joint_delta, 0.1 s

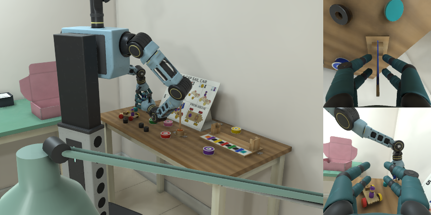R joints 24 42 -87 87 -145 -53 -98, 372 -16 165, 43 87 24, 87 -47 14, 28, tips 18 -22 131, 19 22 131, -19 23 131, -19 -22 131. L joints 55 6 -61 36 -143 58 130, 648 144 68, 34 5 -94, -15 99 0, 21, tips 19 19 131, 19 -19 131, -19 -19 131, -19 19 131. Torso joints 794. Base. Camera -1201 -1148 719, 81 51 -30, 53 -85 0

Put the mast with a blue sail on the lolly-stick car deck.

Rt500500500i500500500m500499500r500500500 L500500500500500500500491t500496500i500505500m500504500r500495500 B500500500
